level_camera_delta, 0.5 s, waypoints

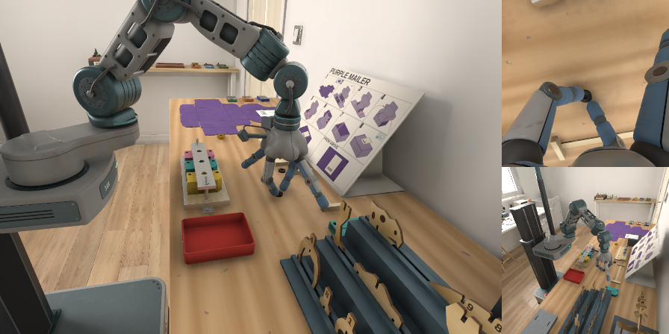R 90 363 599, 0 100 0, 70 0 71, 13, tips 0 -16 158, 124 0 138, 0 16 158, -124 0 138. Base. Camera 1186, 2 46 89, 100 -5 0

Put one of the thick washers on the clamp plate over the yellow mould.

R500504500500500500495t500501500i500500501m500497500r501500500 B500500500
